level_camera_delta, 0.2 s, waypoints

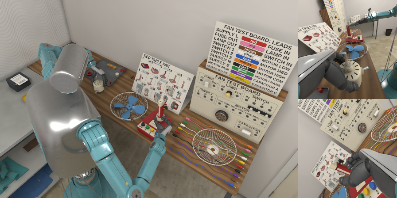R 90 1093 919, -39 0 92, 88 31 37, 37, tips 14 21 124, 21 73 125, 4 72 126. L -332 1168 1294, -6 87 -48, -99 2 16, 64, tips 14 -5 125, 21 -84 125, 3 -84 125. Base. Camera 1281, 2 71 70, 100 -2 0

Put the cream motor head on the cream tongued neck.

R500500500500500500501t500500501i500500500m500500500 L516455500505502482485t503468496i500522497m501512498
